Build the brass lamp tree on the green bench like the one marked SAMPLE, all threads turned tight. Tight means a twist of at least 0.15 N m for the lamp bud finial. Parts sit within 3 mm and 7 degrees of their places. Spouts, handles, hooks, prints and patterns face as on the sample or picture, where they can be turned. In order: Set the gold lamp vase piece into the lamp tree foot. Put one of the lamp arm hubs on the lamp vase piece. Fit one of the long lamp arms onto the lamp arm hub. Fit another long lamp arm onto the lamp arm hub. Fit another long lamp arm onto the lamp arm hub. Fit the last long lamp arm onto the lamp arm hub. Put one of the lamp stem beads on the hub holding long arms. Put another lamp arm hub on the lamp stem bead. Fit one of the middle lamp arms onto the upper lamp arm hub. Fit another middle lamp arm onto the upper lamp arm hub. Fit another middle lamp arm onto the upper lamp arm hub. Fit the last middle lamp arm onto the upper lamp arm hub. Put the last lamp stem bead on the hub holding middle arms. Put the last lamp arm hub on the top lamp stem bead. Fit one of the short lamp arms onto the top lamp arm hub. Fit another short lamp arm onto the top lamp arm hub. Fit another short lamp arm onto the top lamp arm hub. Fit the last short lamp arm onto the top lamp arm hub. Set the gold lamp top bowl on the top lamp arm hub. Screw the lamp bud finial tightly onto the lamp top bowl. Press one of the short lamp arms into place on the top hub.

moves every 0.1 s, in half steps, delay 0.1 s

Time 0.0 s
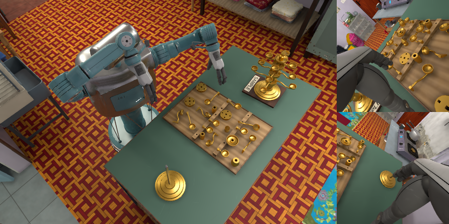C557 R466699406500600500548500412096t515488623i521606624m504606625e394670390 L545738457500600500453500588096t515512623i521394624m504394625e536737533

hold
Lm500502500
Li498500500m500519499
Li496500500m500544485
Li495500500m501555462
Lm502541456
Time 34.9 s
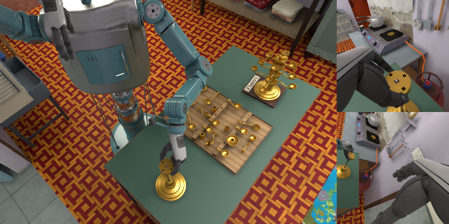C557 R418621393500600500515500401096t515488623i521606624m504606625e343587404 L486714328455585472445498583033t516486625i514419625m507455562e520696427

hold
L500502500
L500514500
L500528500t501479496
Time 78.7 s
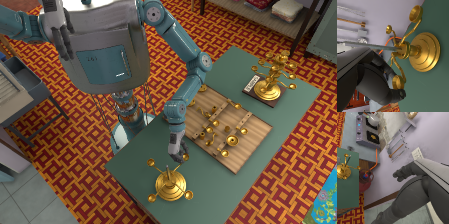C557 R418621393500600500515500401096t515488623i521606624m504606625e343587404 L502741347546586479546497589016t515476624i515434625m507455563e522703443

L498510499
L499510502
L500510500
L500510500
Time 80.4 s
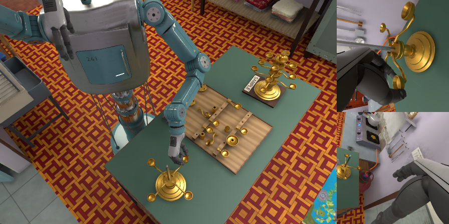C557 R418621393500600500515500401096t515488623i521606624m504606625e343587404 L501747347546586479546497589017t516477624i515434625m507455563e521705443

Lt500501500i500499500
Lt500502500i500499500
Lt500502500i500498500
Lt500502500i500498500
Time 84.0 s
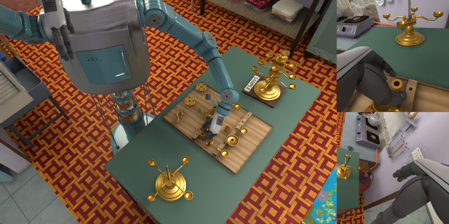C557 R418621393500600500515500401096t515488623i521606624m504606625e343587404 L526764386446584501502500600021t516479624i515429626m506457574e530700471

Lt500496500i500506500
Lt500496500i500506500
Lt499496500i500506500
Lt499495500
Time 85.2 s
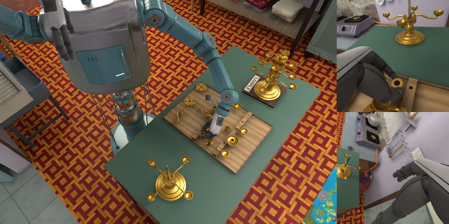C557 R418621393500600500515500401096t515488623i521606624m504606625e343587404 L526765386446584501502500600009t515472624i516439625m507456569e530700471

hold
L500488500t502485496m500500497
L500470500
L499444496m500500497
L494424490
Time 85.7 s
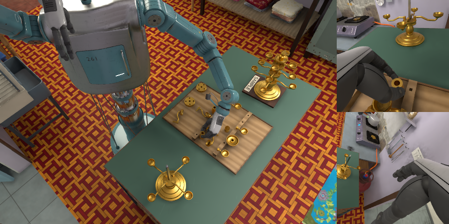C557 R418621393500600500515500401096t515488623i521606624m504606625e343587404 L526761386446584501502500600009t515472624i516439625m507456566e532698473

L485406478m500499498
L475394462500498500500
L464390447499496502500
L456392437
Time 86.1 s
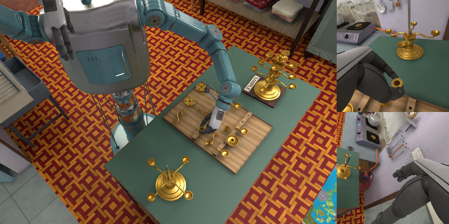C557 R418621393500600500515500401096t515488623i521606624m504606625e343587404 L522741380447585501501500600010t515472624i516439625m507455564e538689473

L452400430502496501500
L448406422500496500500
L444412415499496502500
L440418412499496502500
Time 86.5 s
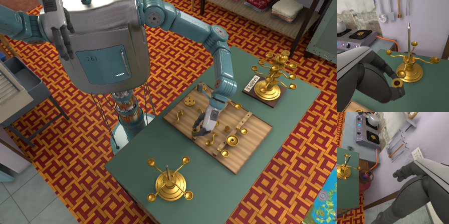C557 R418621393500600500515500401096t515488623i521606624m504606625e343587404 L511720365446584500499500600010t515472624i516439625m507455564e540687458

L439424408
L438430405498496499500t503485496m500500499
L437438407
L442448415
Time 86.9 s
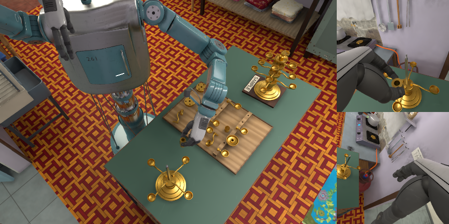C557 R418621393500600500515500401096t515488623i521606624m504606625e343587404 L498705345446584498496499600010t516472624i516439625m507455563e533687436

L449460425500498500500
L457472435
L467488452498498499500
L479506470
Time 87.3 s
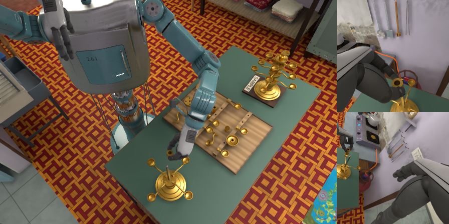C557 R418621393500600500515500401096t515488623i521606624m504606625e343587404 L488698330446584498495499600010t516472624i516439625m507455563e525684421

L491514485
L497508495
hold
hold
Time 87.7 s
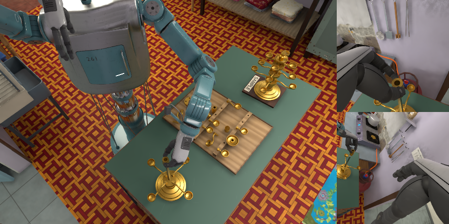C557 R418621393500600500515500401096t515488623i521606624m504606625e343587404 L486700327446584497495500600010t516472624i516439625m507455563e523685420

hold
L502504499
L503508497501500498500
L501516496501500496500
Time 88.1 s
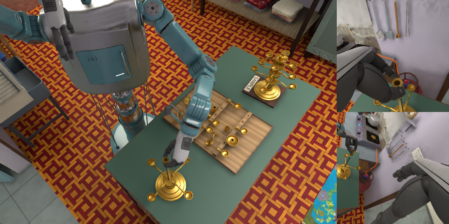C557 R418621393500600500515500401096t515488623i521606624m504606625e343587404 L486701327447585497495500600010t516472624i516439625m507455563e523685420

L501522498
L500530500
L499536502
L499544502
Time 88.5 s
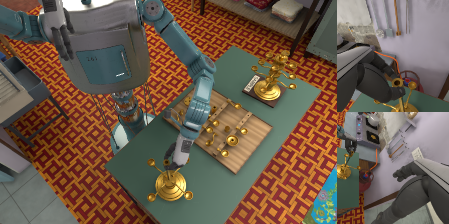C557 R418621393500600500515500401096t515488623i521606624m504606625e343587404 L486707327448585498495499600010t516472624i516439625m507455563e522687421

L500552500
L500564500
L500576500
L500590500
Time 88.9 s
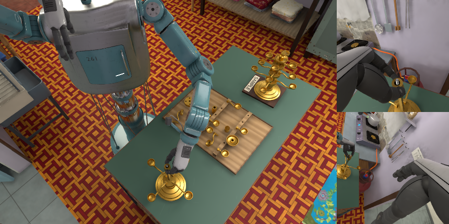C557 R418621393500600500515500401096t515488623i521606624m504606625e343587404 L486720327448585498495499600010t516472624i516439625m507455563e520692423

L500598500
L500586500
L500564500
L500542500
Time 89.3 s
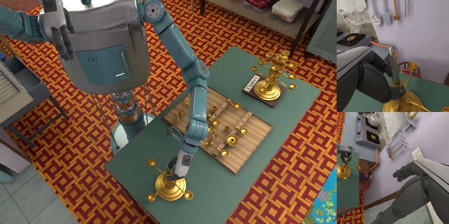C557 R418621393500600500515500401096t515488623i521606624m504606625e343587404 L486737327448585498495499600010t516472624i516439625m507455563e516697424

L500530500
L500520500
L500516500
L502512501
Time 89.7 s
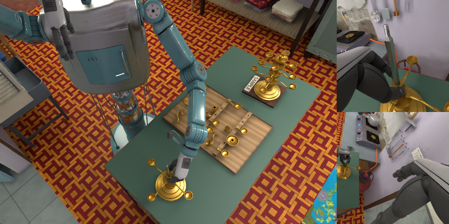C557 R418621393500600500515500401096t515488623i521606624m504606625e343587404 L486743327448585498495499600010t516472624i516439625m507455563e514698424

L500508500
L500504500
hold
Lt502485496i501513496
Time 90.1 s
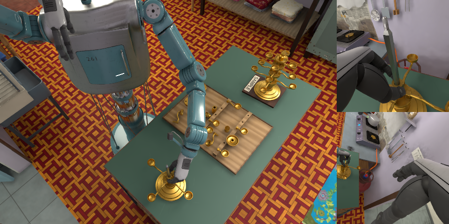C557 R418621393500600500515500401096t515488623i521606624m504606625e343587404 L486744327448585498495500600010t516472624i516439625m507455563e514699424

hold
hold
Lt501492498i501507498
Lt499500500i501500500
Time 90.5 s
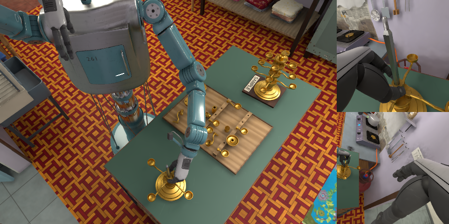C557 R418621393500600500515500401096t515488623i521606624m504606625e343587404 L486744327448585498495500600010t517472624i515439626m507455563e514699424

Lt500501500i501499500
Lt499502500i500499500
Lt500502500i500498500
Lt500503500i500497500
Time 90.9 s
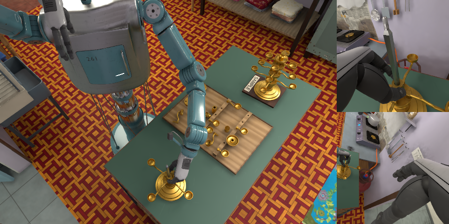C557 R418621393500600500515500401096t515488623i521606624m504606625e343587404 L486744327448585498495500600013t516475625i516437626m507455563e514699424

Lt500507500i500490500m500501504
Lt499512500i499486500m500501506
Lt499516500i499482500m500500506
Lt499517500i499482500m500500506
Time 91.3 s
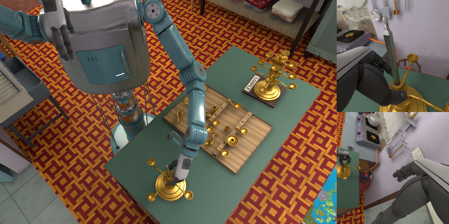C557 R418621393500600500515500401096t515488623i521606624m504606625e343587404 L486744327448585498495500600031t515486625i515423626m507456568e514699424

Lt500516500i500484500m499500506
Lt500509499i500490499
hold
Lt500501500m500500501
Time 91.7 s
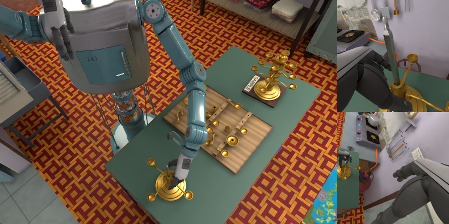C557 R418621393500600500515500401096t515488623i521606624m504606625e343587404 L486744327448585498495500600053t515500624i515407625m506456574e514699424

L504494501
L510484501
L518474511
L525472531499502502500
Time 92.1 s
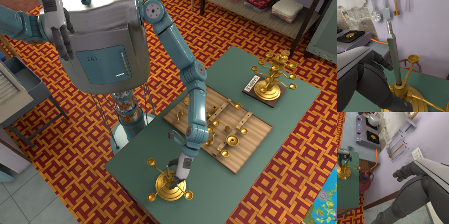C557 R418621393500600500515500401096t515488623i521606624m504606625e343587404 L488741328448585497495500600054t515501625i515407625m506457574e516698425

L528480561
L529492588501504504500
L530502609500508506500
L528508621500510508500
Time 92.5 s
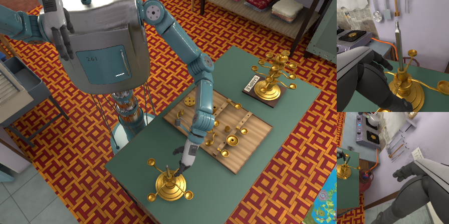C557 R418621393500600500515500401096t515488623i521606624m504606625e343587404 L494739345446584499498500600054t515501625i515407625m506456574e526699441

L529514627500512508500
L527516627500512508500
L527518627501512511500
L527520627501512511500
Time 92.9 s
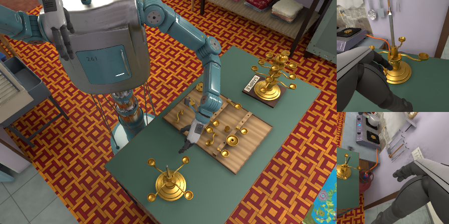C557 R418621393500600500515500401096t515488623i521606624m504606625e343587404 L500741371441581503506500600054t515501625i515407625m506456574e535695465

L527522627501514511500
L525526626501514511500
L525528626502514509500
L525530626502512509500
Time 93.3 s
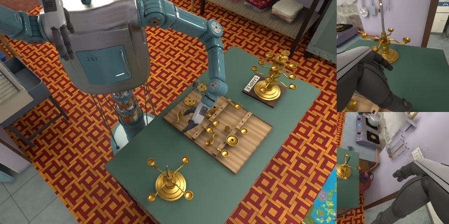C557 R418621393500600500515500401096t515488623i521606624m504606625e343587404 L505746398436577510515500599054t515501625i515407625m506456574e536688485

L525532624502512509500
L526536622502512509500
L524540616502510507500e474496551
L520542604502508507500e477496540
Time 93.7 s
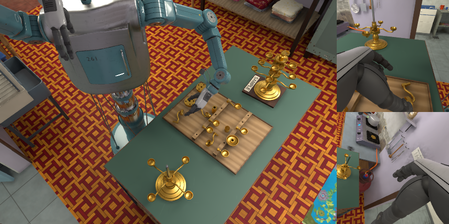C557 R418621393500600500515500401096t515488623i521606624m504606625e343587404 L510753424433573515523500597054t515501625i515407625m506456574e531687499

L517542587503506505500
L511540569503504503500
L508538548501504502500
L505536530
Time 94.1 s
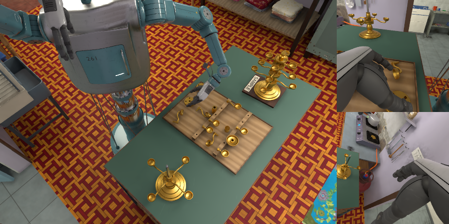C557 R418621393500600500515500401096t515488623i521606624m504606625e343587404 L513761439432571518526500597054t515501625i515407625m506456574e527688503

L503526513
L500514506502502501500
hold
hold
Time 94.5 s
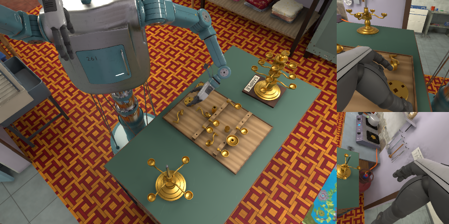C557 R418621393500600500515500401096t515488623i521606624m504606625e343587404 L513765441431570519527500596054t515501625i515407625m506456574e526690502

hold
L501518498501500498500t500496500i500506500
L501538498499500498500
L500540500t500496500i500506500
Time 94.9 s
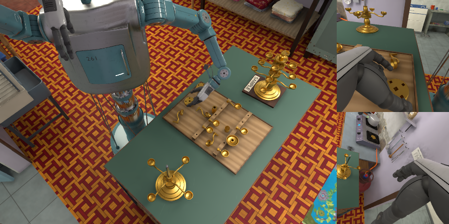C557 R418621393500600500515500401096t515488623i521606624m504606625e343587404 L513768441432571519527500596049t515498625i515411625m506456574e525693500

L500530500t500496500i500506500
L500516500t500496500i500506500
Lt500496500i500506500
Lt500496500i500506500
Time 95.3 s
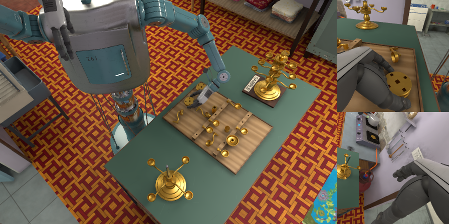C557 R418621393500600500515500401096t515488623i521606624m504606625e343587404 L513772441432571519527500596041t515494625i515418625m506456574e524695498

Li500505500
Lt500497500i500500501
Lt500497500i500499500
Lt500501500i500501500
Lt500494500i501509499m500500499
Lt501486499i502516498m500500497
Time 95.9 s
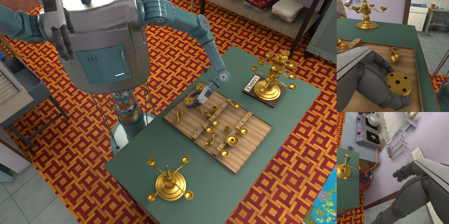C557 R418621393500600500515500401096t515488623i521606624m504606625e343587404 L513772441432571519527500596036t515490625i515422625m506456574e524695499

Lt501480498i502521497
Lm500500497
Lt501479497i502521496m500500497
Lm500500497
L500488500m500500497
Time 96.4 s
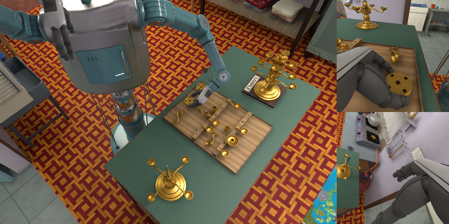C557 R418621393500600500515500401096t515488623i521606624m504606625e343587404 L513772441432571519527500596034t515489625i515423626m506456569e524695499

L500470500500498500500m500500497
L500446494500494500500
L498426483500488500500m500500497e513452537
L493412465500482500500e513448537
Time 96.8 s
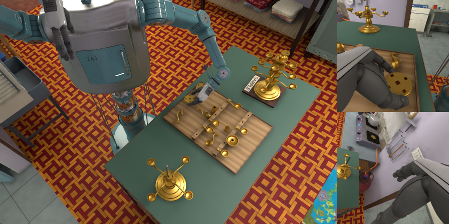C557 R418621393500600500515500401096t515488623i521606624m504606625e343587404 L513763439432571516523500597034t514489624i515423626m506456566e526689504

L487404447500476500500t503479498m500500497e510452532
L483406430499470502500e509462523
L478410416499466502500t503479497m500499498e505476514
L477418405499462502500e503490503
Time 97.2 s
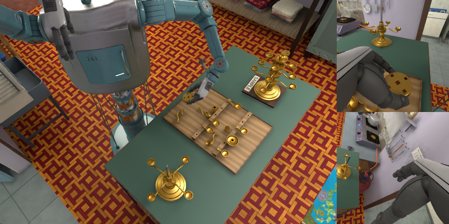C557 R418621393500600500515500401096t515488623i521606624m504606625e343587404 L509743424430571502503500600035t515489625i515423626m506456563e528680509

L474424400500460500500e504502493
L473432396500458500500e518500478
L472436393499460502500e515520465
L470440391499462502500e505550450
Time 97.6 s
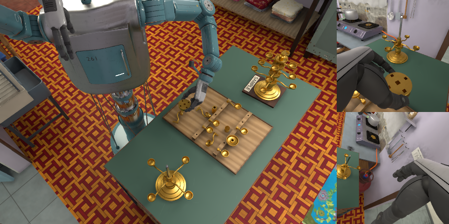C557 R418621393500600500515500401096t515488623i521606624m504606625e343587404 L504729402432572483475499597035t515489624i515423626m506455562e531681505

L473442388498462501500e495572433
L473446388498464501500e488582412
L474450386500468500500e483582392
L474454384500476500500e483570374
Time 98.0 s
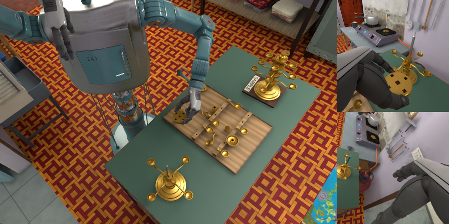C557 R418621393500600500515500401096t515488623i521606624m504606625e343587404 L498718378438571467452500588035t515489624i515423626m506455562e529697487

L475456382500484500500
L473460381500490500500
L472462379
L472468383
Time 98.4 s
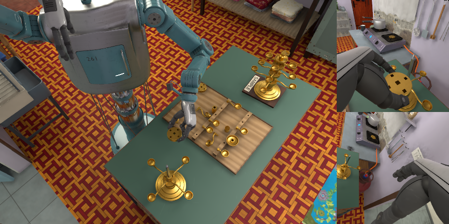C557 R418621393500600500515500401096t515488623i521606624m504606625e343587404 L492709353441571461445500583035t515489624i515423626m506455562e525705458

L474474392
L479480408
L481488423
L486500443
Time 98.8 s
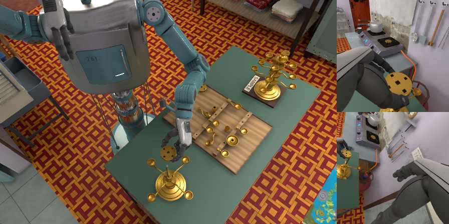C557 R418621393500600500515500401096t515488623i521606624m504606625e343587404 L487705333441571461445500584035t515489624i515423626m506455562e518703436

L491512464
L496516483
Lt504479498
hold
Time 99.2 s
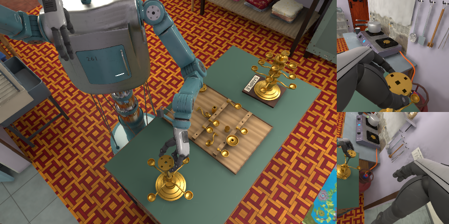C557 R418621393500600500515500401096t515488623i521606624m504606625e343587404 L486707328441571462445500584035t515489624i515423626m506455562e515703433

hold
hold
L502502499
L503506497501500498500
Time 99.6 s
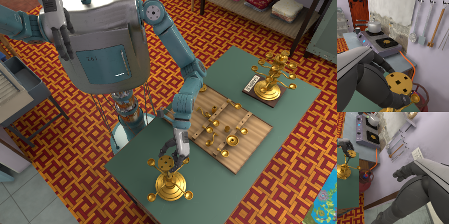C557 R418621393500600500515500401096t515488623i521606624m504606625e343587404 L486707328441571461445500583035t517489625i515423626m506455562e515703433

L502508499
L500508500t501479497
L500510500
L500512500
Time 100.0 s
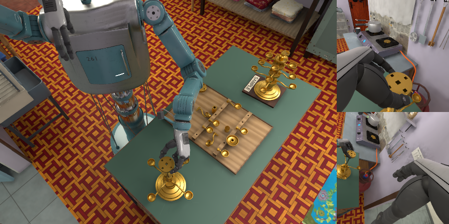C557 R418621393500600500515500401096t515488623i521606624m504606625e343587404 L486709327442572462445500584035t516489625i515423626m506455562e515704433

L499512502
L499510502
L500508500
L500510500
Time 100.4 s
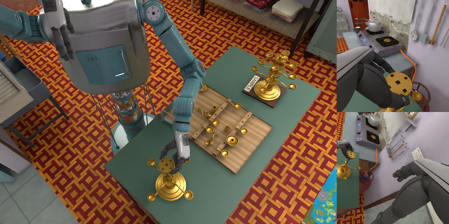C557 R418621393500600500515500401096t515488623i521606624m504606625e343587404 L486712327442572462445500583035t516489625i515423626m506455562e515704434

L500510500
L502510501
L502506501
hold
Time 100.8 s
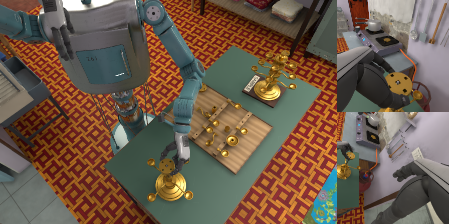C557 R418621393500600500515500401096t515488623i521606624m504606625e343587404 L486714327442572462445500584035t516490625i515423626m506455562e514705434

L500500500
hold
hold
L500514500
L500528500
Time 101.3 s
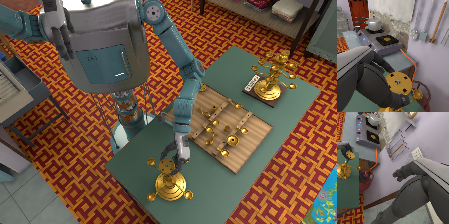C557 R418621393500600500515500401096t515488623i521606624m504606625e343587404 L486715327442572461445500584035t516490625i515423626m506455562e514705435

L499544502
L500546500
L500560500
L500566500
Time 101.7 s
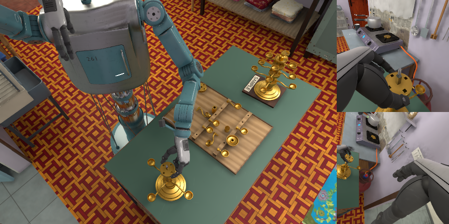C557 R418621393500600500515500401096t515488623i521606624m504606625e343587404 L486726327442572462445500584035t516490625i515423626m506455562e512708437

L499562502
L500550500
L500534500
L500524500500498500500
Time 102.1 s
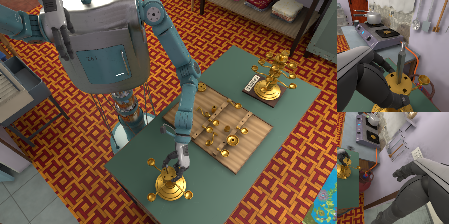C557 R418621393500600500515500401096t515488623i521606624m504606625e343587404 L486737327442572462445500584035t516490625i515423626m506455562e510710439

L500516500
L500512500
L500508500
L500506500
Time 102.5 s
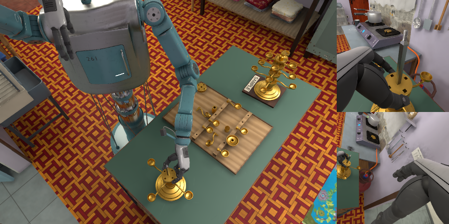C557 R418621393500600500515500401096t515488623i521606624m504606625e343587404 L486740327442572461444500583035t516490625i515423626m506455562e509711439

hold
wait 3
Lt502480497i502519496
L500500500t501490500i501509499
Lt500501500i500499500
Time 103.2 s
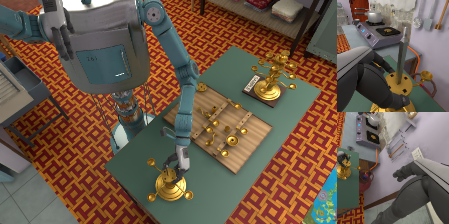C557 R418621393500600500515500401096t515488623i521606624m504606625e343587404 L486740327442572461444500583036t516490624i515423626m506455562e508711439

hold
Lt500501500i500498500
Lt500502500i500498500
Lt500503500i500497500
Lt500508500i500490500m500501505
Lt500505500m500502507
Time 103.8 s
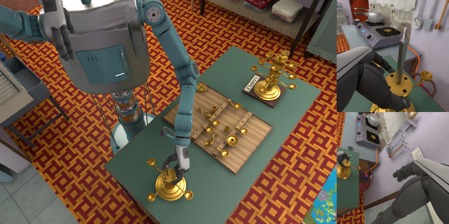C557 R418621393500600500515500401096t515488623i521606624m504606625e343587404 L486740327442572461444500583044t515495625i515417626m506456563e508711439

Lt500501500m500501509
Lm500500506
L505494503m500499504
L510486509m500499503
